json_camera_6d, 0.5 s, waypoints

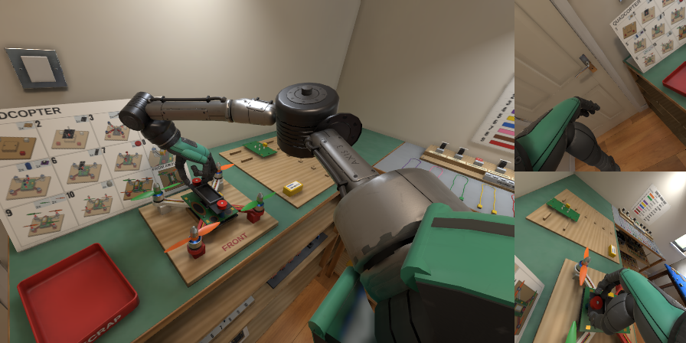R -168 21 583, -10 85 52, 91 -14 39, 31, tips 15 23 124, 23 70 125, 7 70 125, -10 40 66, -21 39 59. L -484 165 58, -11 84 53, 70 44 -56, 96, tips 15 12 123, 21 -106 124, 4 -106 125, -13 -107 122, -28 -104 102. Base. Head -46 26. Camera 1304, 10 -85 -52
{"right": {"position": [-0.168, 0.021, 0.583], "rotation": [-0.405, -0.510, 0.759, 0.909, -0.137, 0.394], "gripper": 0.031, "thumb": [0.015, 0.023, 0.124], "index": [0.023, 0.070, 0.125], "middle": [0.007, 0.070, 0.125], "ring": [-0.010, 0.040, 0.066], "little": [-0.021, 0.039, 0.059]}, "left": {"position": [-0.484, 0.165, 0.058], "rotation": [0.702, -0.309, 0.641, 0.703, 0.441, -0.558], "gripper": 0.096, "thumb": [0.015, 0.012, 0.123], "index": [0.021, -0.106, 0.124], "middle": [0.004, -0.106, 0.125], "ring": [-0.013, -0.107, 0.122], "little": [-0.028, -0.104, 0.102]}, "base": [0.000, 0.000, 0.000], "head": [-0.798, 0.455]}

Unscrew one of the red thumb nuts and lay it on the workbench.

{"right": {"position": [-0.168, 0.022, 0.583], "rotation": [-0.404, -0.509, 0.760, 0.909, -0.135, 0.394], "gripper": 0.014, "thumb": [0.015, 0.033, 0.124], "index": [0.023, 0.061, 0.125], "middle": [0.007, 0.063, 0.125], "ring": [-0.010, 0.040, 0.067], "little": [-0.021, 0.039, 0.059]}, "left": {"position": [-0.484, 0.164, 0.058], "rotation": [0.702, -0.309, 0.641, 0.703, 0.441, -0.558], "gripper": 0.096, "thumb": [0.015, 0.012, 0.123], "index": [0.021, -0.106, 0.124], "middle": [0.004, -0.106, 0.125], "ring": [-0.013, -0.107, 0.122], "little": [-0.028, -0.104, 0.102]}, "base": [0.000, 0.000, 0.000], "head": [-0.796, 0.455]}
